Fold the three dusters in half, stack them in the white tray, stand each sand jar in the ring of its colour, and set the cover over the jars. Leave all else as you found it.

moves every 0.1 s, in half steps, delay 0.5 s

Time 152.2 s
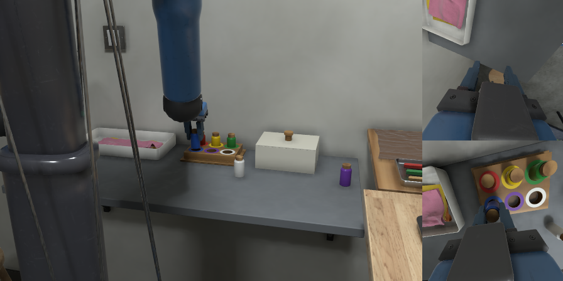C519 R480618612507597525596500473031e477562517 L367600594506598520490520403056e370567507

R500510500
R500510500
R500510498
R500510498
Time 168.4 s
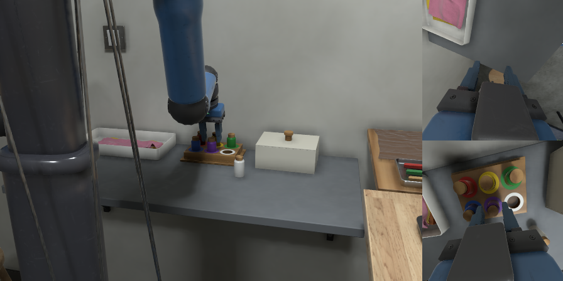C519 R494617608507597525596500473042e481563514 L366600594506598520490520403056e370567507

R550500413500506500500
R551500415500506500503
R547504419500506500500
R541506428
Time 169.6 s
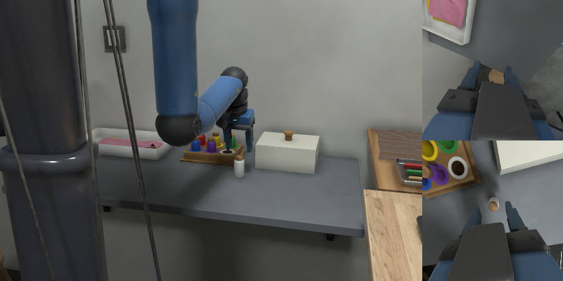C519 R516614572509597524594500465056e477567486 L366600594506598520490520403056e370567507

R500522502
R500526502
R500530502
R500530500
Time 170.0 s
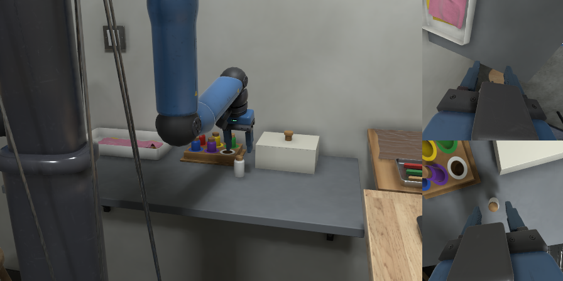C519 R516614572509597524594500465056e477567486 L366600594506598520490520403056e370567507

R500530498
R500530498
R500524500
R500516500
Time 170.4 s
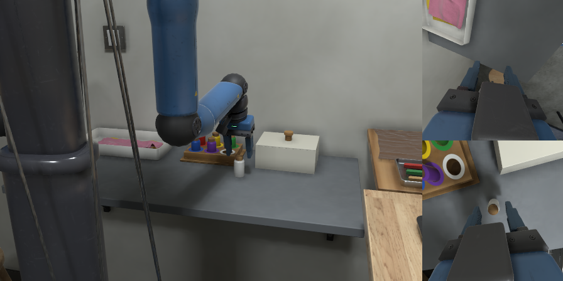C519 R516619573509597524594500465056e477567486 L366600594506598520490520403056e370567507

hold
hold
hold
R500500500500502500465
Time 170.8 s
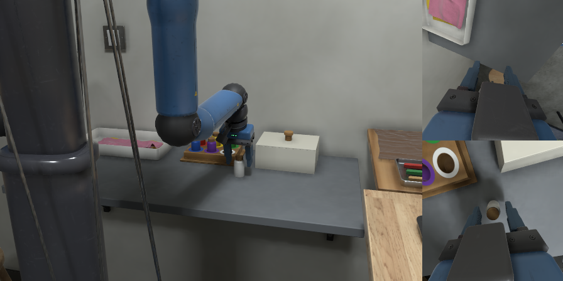C519 R516626572509597524594500465056e476567486 L366600594506598520490520403056e370567507

hold
hold
hold
hold
hold
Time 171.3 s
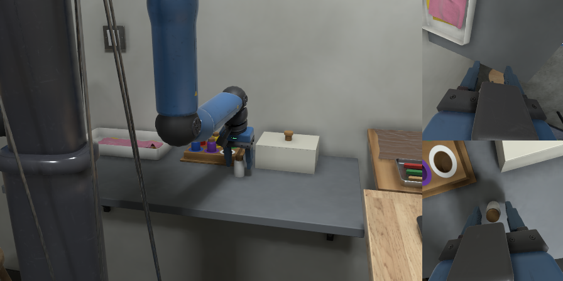C519 R516627573509597524594500465056e477567486 L366600594506598520490520403056e370567507

hold
hold
R500490500
R500478500
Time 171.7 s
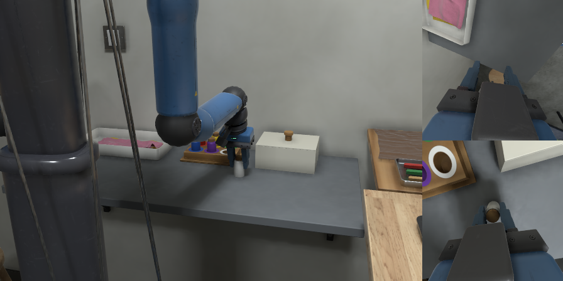C519 R516627573510597524593500464031e477567486 L366600594506598520490520403056e370567507

R500464500
R500454498500498500500
R500450500
R497452509
R491462532500498500500
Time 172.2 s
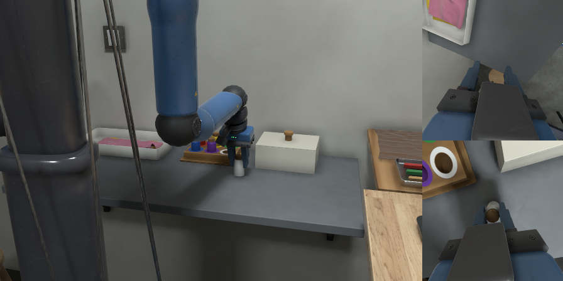C519 R516626573509597524593500464031e477567486 L367600594506598520490520403056e370567507

R487476555500496500500
R483488572500494502500
R480496576500494502500
R479500579502494500500
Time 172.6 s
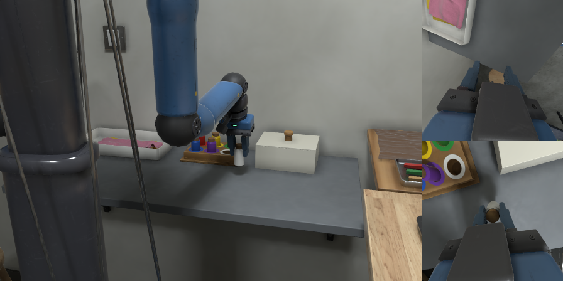C519 R516616573509597524594500465031e477567486 L366600594506598520490520403056e370567507

R480500576502494500500
R481502570500494500500
R483506559500494500500
R490514536
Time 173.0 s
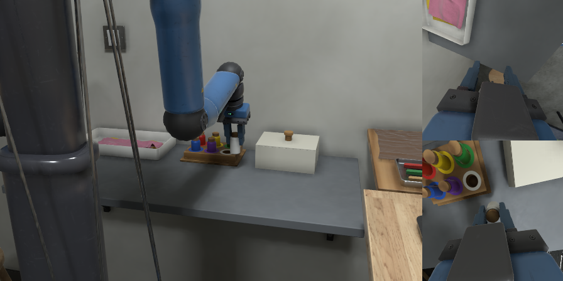C519 R513612585508597524595500468031e480567495 L366600594506598520490520403056e370567507

R496522515
R501520504
R500512500
R500504498
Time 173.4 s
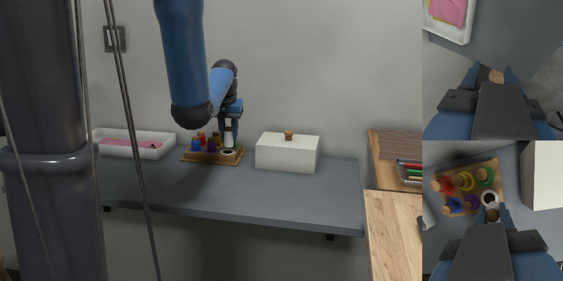C519 R508613602507597525596500472031e483565509 L366600594506598520490520403056e370567507

hold
hold
R500500500
R502502500
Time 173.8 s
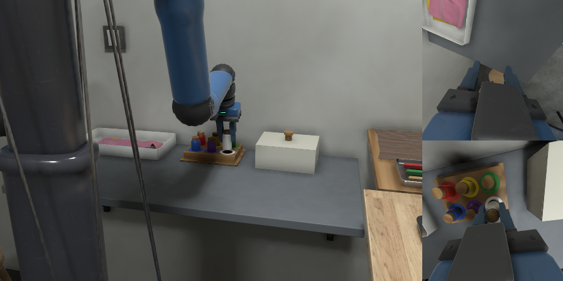C519 R507617605507597525596500473031e484564513 L367600594506598520490520403056e370567507

R502504500
R502506500
R500506500
R500508500
R500510500
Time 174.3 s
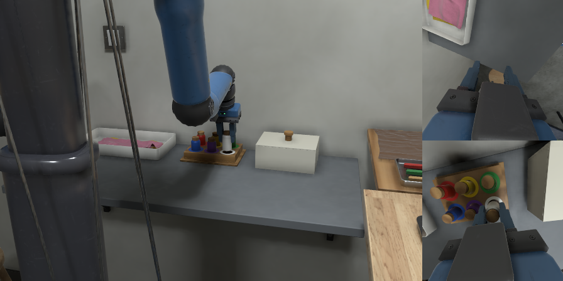C519 R507618605507597525596500473031e484564513 L366600594506598520490520403056e370567507

R500510500
R500508500
R500508500
R500510500
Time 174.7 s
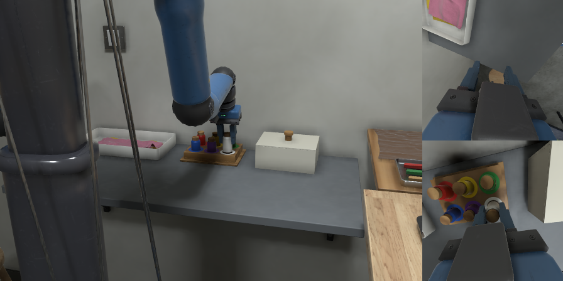C519 R508619605507597525596500473031e484564513 L367600594506598520490520403056e370567507

R500510498
R500510498
R500510500
R500510500
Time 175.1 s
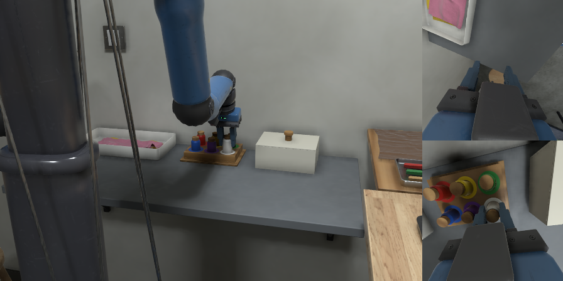C519 R508621605507597525596500473031e484564513 L367600594506598520490520403056e370567507

R500508500
R500510500
R500512500
R500500500
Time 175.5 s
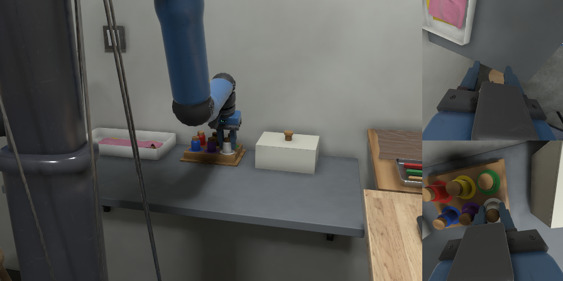C519 R508624605507597525596500473031e484564513 L366600594506598520490520403056e370567507

hold
hold
hold
hold
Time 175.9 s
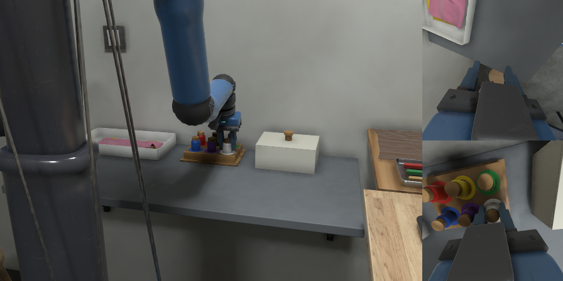C519 R508624605507596525596500473031e484563513 L366600594506598520490520403056e370567507

hold
R500500498500500500511
hold
hold
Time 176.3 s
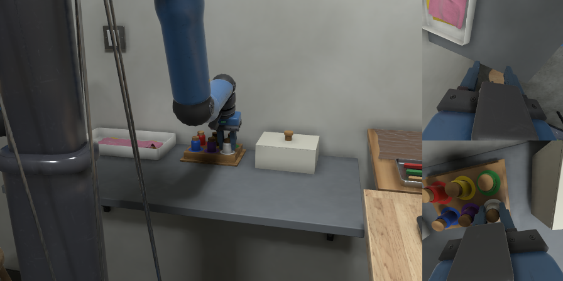C519 R508624605507597525596500473031e484563513 L367600594506598520490520403056e370567507

hold
R500500500
hold
hold
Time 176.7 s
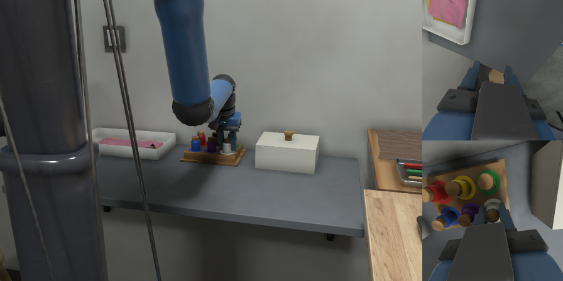C519 R508624605507596526596500473031e484564513 L366600594506598520490520403056e370567507

hold
R500490500
R500480500
R500468500
R500460500
R500456500
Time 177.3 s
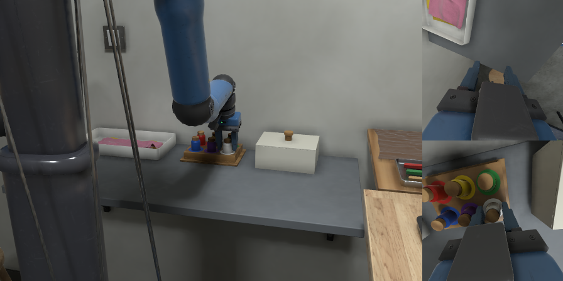C519 R508625605507596525596500473042e484564513 L366600594506598520490520403056e370567507

R504454499498500500503
R520456499
R540460495498500502508
R561466490496500503500
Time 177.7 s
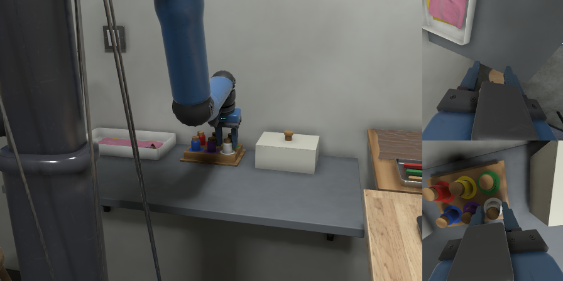C519 R508621605507596525596500473042e484564513 L367600594506598520490520403056e370567507

R579470485494500501504
R586474484494500501500
R585476484
R579482485496502501500
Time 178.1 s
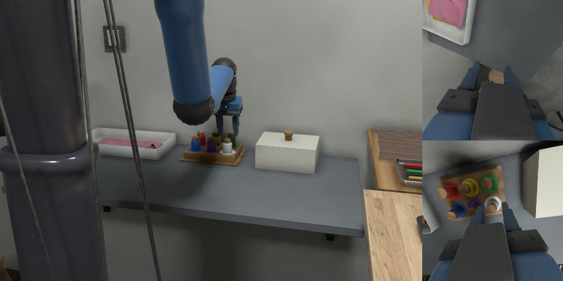C519 R509611605507597525596500473042e485563514 L366600594506598520490520403056e370567507

R575490488
R571496490
R567498491500500498503
R565502489
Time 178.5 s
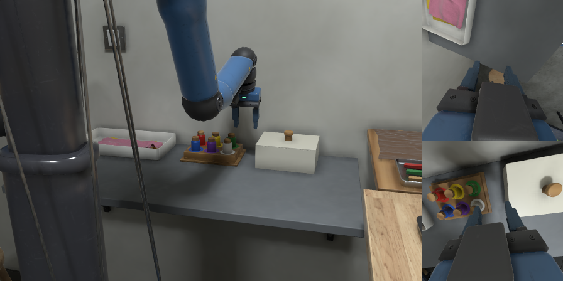C519 R525604602505597522596501473054e490561518 L366600594506598520490520403056e370567507

R563502490500500500500
R552500493
R536500496
R518500497
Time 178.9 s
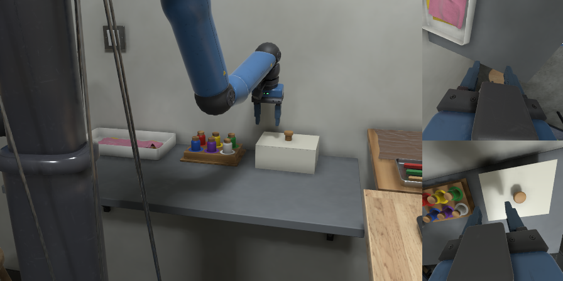C519 R542601600505598520596501472054e498559521 L366600594506598520490520403056e370567507

hold
hold
hold
hold
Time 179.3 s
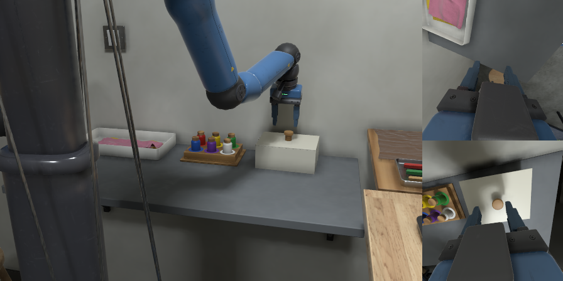C519 R555602598505598520596501473057e504556523 L367600594506598520490520403056e370567507

hold
R500506500
R500512500500502500500
R498520500
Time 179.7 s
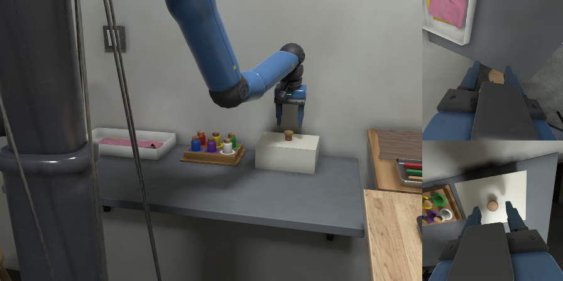C519 R558602597505598520596500472057e505555524 L366600594506598520490520403056e370567507

R498526500500504498500
R500526500
R500524500
R500524500
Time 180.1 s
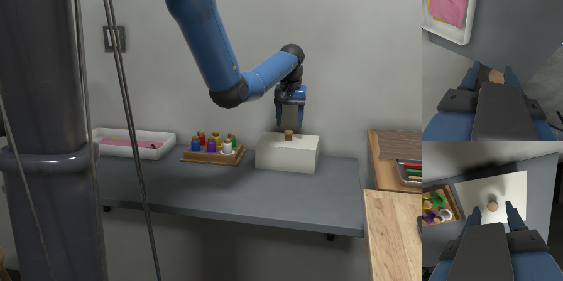C519 R558603597505598520596500472057e505555524 L367600594506598520490520403056e370567507

R500522500
R500518500
R500512500
hold
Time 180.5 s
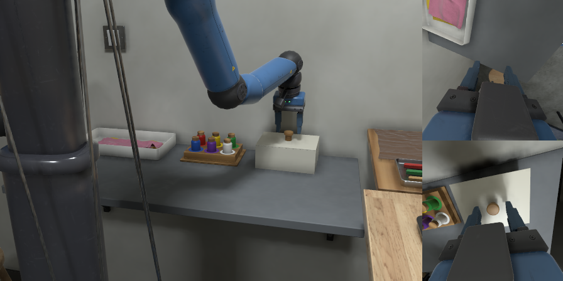C519 R557608598507598519595499470057e505556523 L366600594506598520490520403056e370567507

R500500500
hold
hold
R500500500500500500460
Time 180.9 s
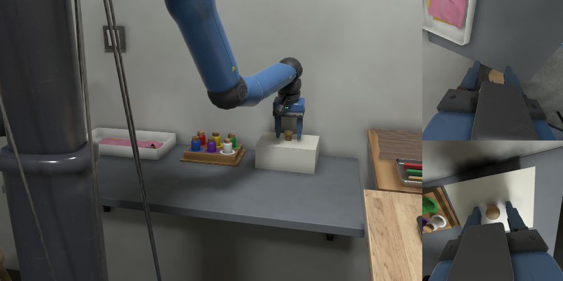C519 R557613598507598519595500470057e505556523 L367600594506598520490520403056e370567507

R500500500500500500460
R500498500500500500460
R500498500500500500466
hold
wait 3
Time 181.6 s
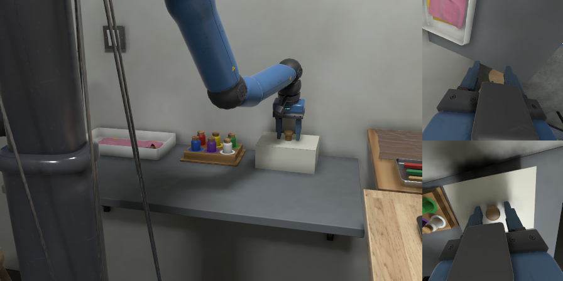C519 R557613598507598519595500470043e505556523 L367600594506598520490520403056e370567507

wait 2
R500494500
R500488500
R500478500
R500472498502500502500
R500468498
R500468498
R498462500
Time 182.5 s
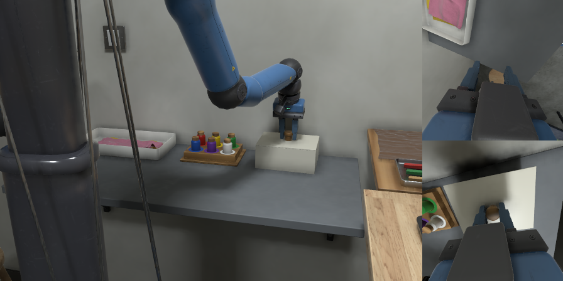C519 R557613598507598519595500470029e505556523 L367600594506598520490520403056e370567507

R496458501
R494454501
R494454501
R492454501
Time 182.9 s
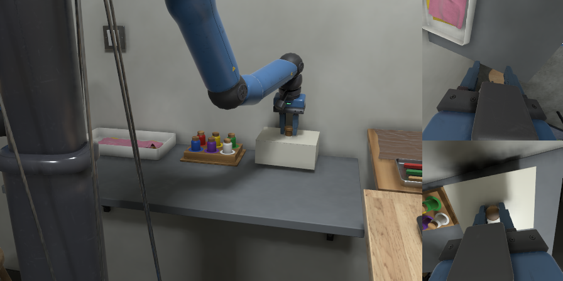C519 R557608598506598520595501470029e505556523 L367600594506598520490520403056e370567507

R488456502
R477462506
R463470510500498500500
R450484514
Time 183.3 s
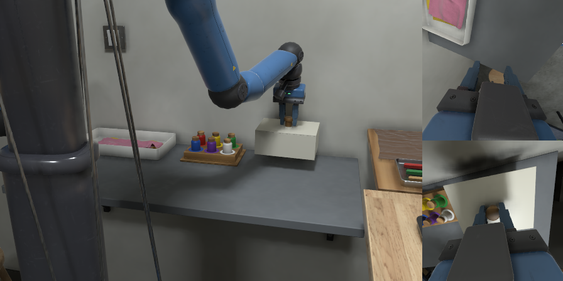C519 R557600598506598520595501470029e505556524 L367600594506598520490520403056e370567507

R444492515
R440496516
R440496518
R440498518500498500500
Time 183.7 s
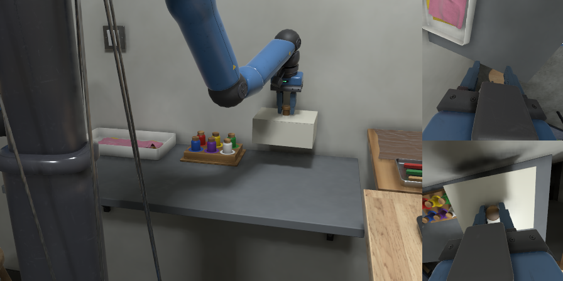C519 R554591599506598520595501470029e505555525 L367600594506598520490520403056e370567507

R442498516
R442498516
R440496516
R440496516
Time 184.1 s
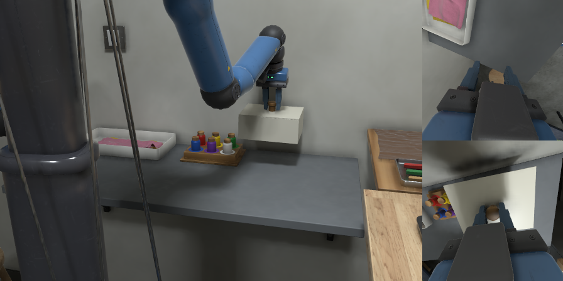C519 R542589602506598520596500471029e500557525 L367600594506598520490520403056e370567507

R442496516500498500500
R442496516
R440498516
R440498516502498502500
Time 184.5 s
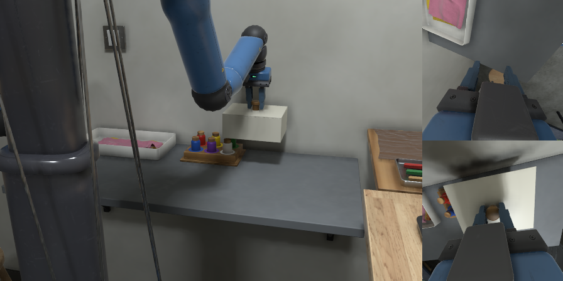C519 R529589606506598520596500472029e494558525 L367600594506598520490520403056e370567507

R442496516
R442496516500498500500
R442498516
R456508513
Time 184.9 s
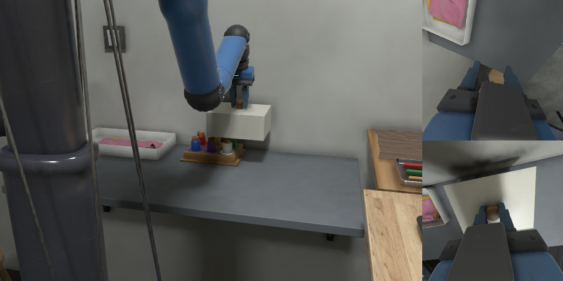C519 R516589610506598520596500472029e490558526 L367600594506598520490520403056e370567507

R473518509
R488524502
R496526499
R500524498
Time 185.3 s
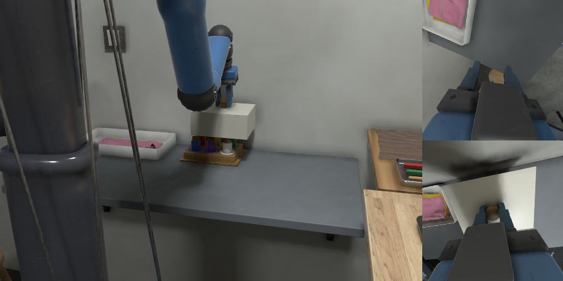C519 R503589613505598520596500473029e485558527 L367600594506598520490520403056e370567507

R500524498
R500524500
R500524500
R500518500
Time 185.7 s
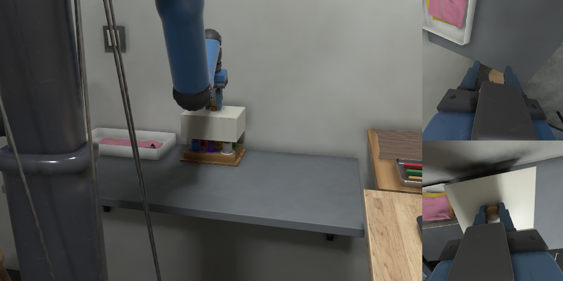C519 R496593615505598520596500474029e483558527 L366600594506598520490520403056e370567507

R500512498
hold
hold
hold
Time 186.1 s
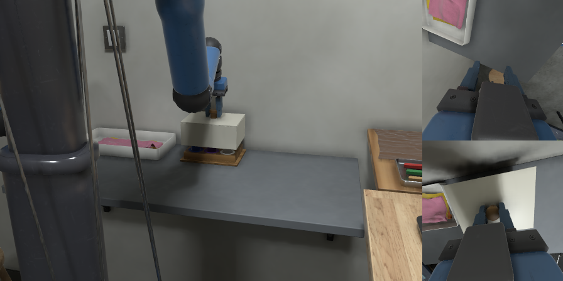C519 R496599615505598520596500474029e483559526 L367600594506598520490520403056e370567507

hold
hold
R500500500
R500504500
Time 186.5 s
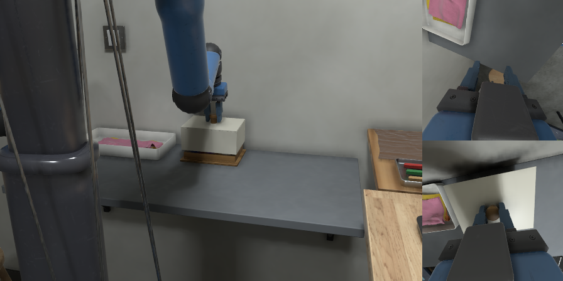C519 R496603615505598520596500474029e483559525 L367600594506598520490520403056e370567507

R500506500
R500508500
R500508500
R500508498
R500508498
R500508498
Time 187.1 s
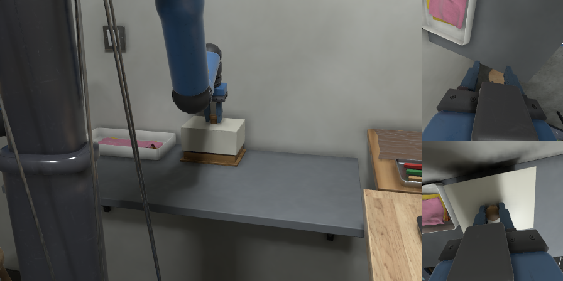C519 R496604616505598520596500474029e483559525 L367600594506598520490520403056e370567507

R498508500
R498508498
R500506498
R500506500
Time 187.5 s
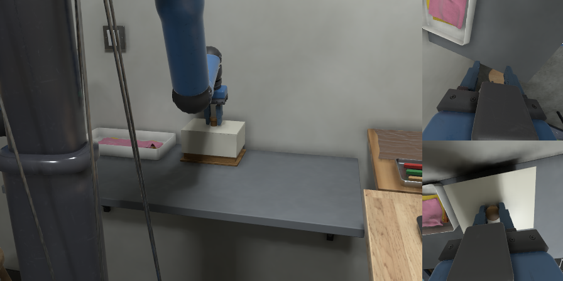C519 R496606616505598520596500474029e483559525 L367600594506598520490520403056e370567507

R500506500
R500508500
R500508498
R500506498
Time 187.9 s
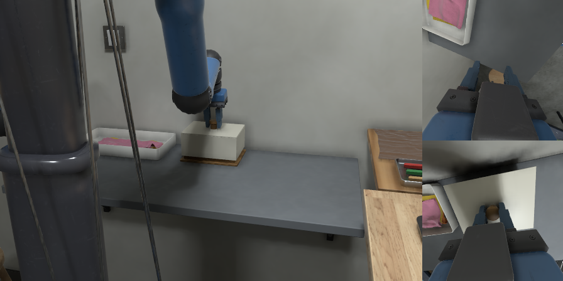C519 R496608616505598520596500474029e483559525 L367600594506598520490520403056e370567507

R500504498
hold
hold
R500498500500500500500
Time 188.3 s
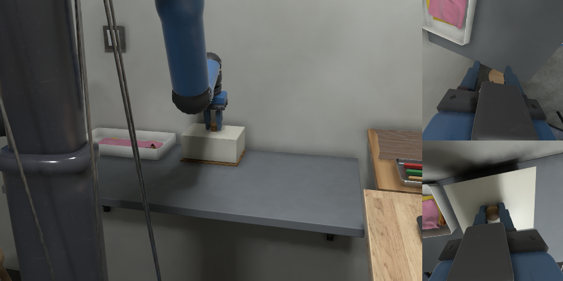C519 R496611616505598520596500474029e483559525 L367600594506598520490520403056e370567507

hold
hold
hold
hold
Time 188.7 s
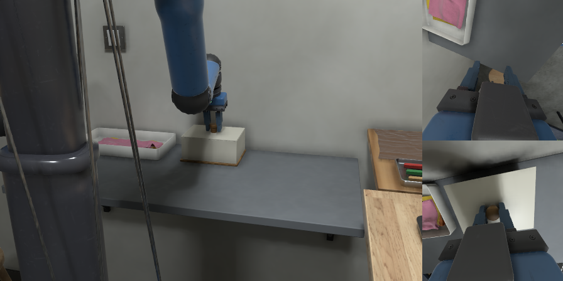C519 R496611616506598521596500474029e483559525 L366600594506598520490520403056e370567507

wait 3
R500496498500500500521
R500498500
hold
hold
R500500498
hold
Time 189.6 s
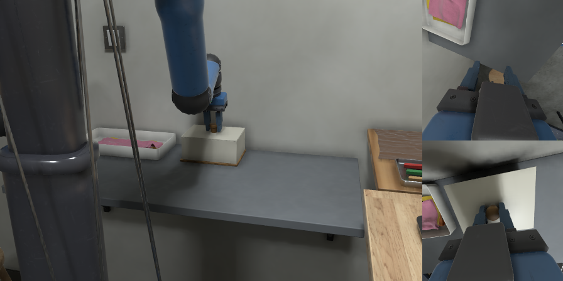C519 R496611616506598520596500474029e483559525 L367600594506598520490520403056e370567507

hold
hold
R500494500
R500488498500500500505
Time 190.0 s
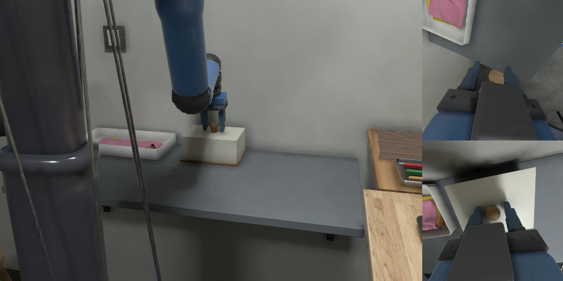C519 R496611616506598520596500474050e483559525 L366600594506598520490520403056e370567507

R500474498
R500462498498500500510
R500456498
R498460490500500500506
R498470462
R497482434500500500506
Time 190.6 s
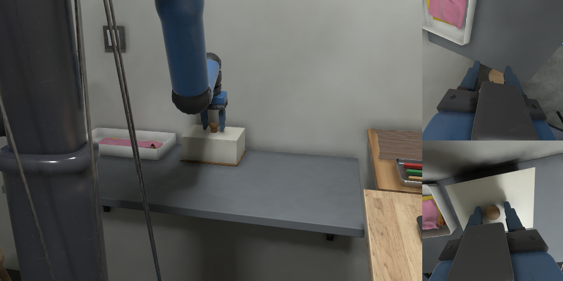C519 R496610616506598521596500474050e483559525 L366600594506598520490520403056e370567507

R495488418
R494492414500502502507
R494496414
R494496414498500500506
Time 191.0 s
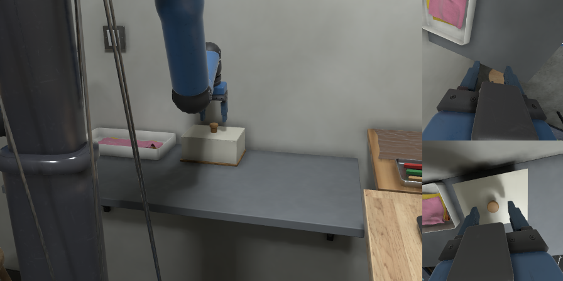C519 R496601615506598520596500474066e483559525 L366600594506598520490520403056e370567507

R496496414
R496496415498500500506
R494496416
R495494418500502500503
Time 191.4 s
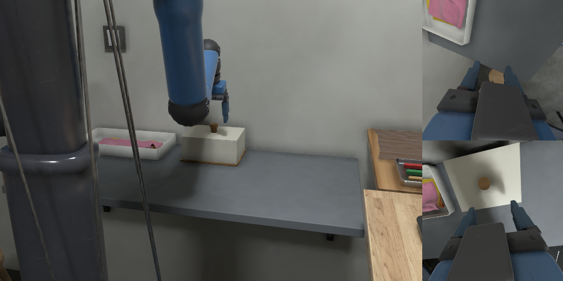C519 R495598598505598521596500473079e481564511 L366600594506598520490520403056e370567507

R495496434
R497498456
R499500480
hold
